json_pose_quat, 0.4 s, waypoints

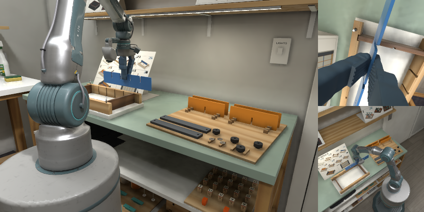R 531 70 159, 0 0 -100, -96 30 0, 3. Base. Camera -437 -474 359, 89 34 -30, 35 -94 1
{"arm": {"position": [0.531, 0.070, 0.159], "rotation": [0.002, 0.593, -0.805, 0.001], "gripper": 0.003}, "base": [0.000, 0.000, 0.000]}

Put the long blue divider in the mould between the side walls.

{"arm": {"position": [0.512, 0.221, 0.144], "rotation": [0.001, 0.601, -0.799, -0.002], "gripper": 0.000}}
